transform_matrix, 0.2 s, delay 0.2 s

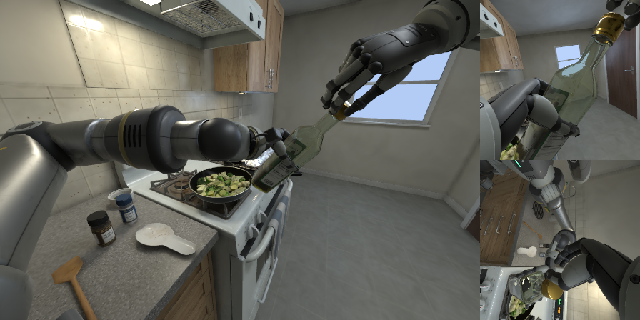R 542 27 424, 34 52 -78, -78 63 8, 18, tips 23 28 102, 19 57 104, 5 61 105, -9 36 47, -18 35 42. L 602 98 305, 46 -58 -68, -87 -13 -48, 61, tips 16 -3 106, 16 -82 106, 2 -70 107, -11 -74 102, -24 -72 93. Head 28 22. Camera 224 44 440, 82 43 -37, 47 -88 0
right matrix: -0.532 -0.775 0.341 0.542 -0.579 0.627 0.522 0.027 -0.618 0.080 -0.782 0.424; gripper: 0.018; thumb: 0.023 0.028 0.102; index: 0.019 0.057 0.104; middle: 0.005 0.061 0.105; ring: -0.009 0.036 0.047; little: -0.018 0.035 0.042
left matrix: -0.191 -0.867 0.459 0.602 -0.808 -0.127 -0.576 0.098 0.558 -0.481 -0.676 0.305; gripper: 0.061; thumb: 0.016 -0.003 0.106; index: 0.016 -0.082 0.106; middle: 0.002 -0.070 0.107; ring: -0.011 -0.074 0.102; little: -0.024 -0.072 0.093
head: 0.488 0.383

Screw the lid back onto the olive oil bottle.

right matrix: -0.530 -0.776 0.343 0.544 -0.580 0.626 0.521 0.026 -0.619 0.077 -0.781 0.423; gripper: 0.064; thumb: 0.006 -0.007 0.102; index: 0.020 0.071 0.106; middle: 0.005 0.071 0.105; ring: -0.009 0.034 0.052; little: -0.018 0.033 0.049
left matrix: -0.219 -0.858 0.465 0.599 -0.808 -0.107 -0.579 0.097 0.547 -0.503 -0.670 0.308; gripper: 0.045; thumb: 0.006 -0.037 0.102; index: 0.019 -0.068 0.108; middle: 0.004 -0.059 0.105; ring: -0.011 -0.076 0.102; little: -0.023 -0.077 0.091
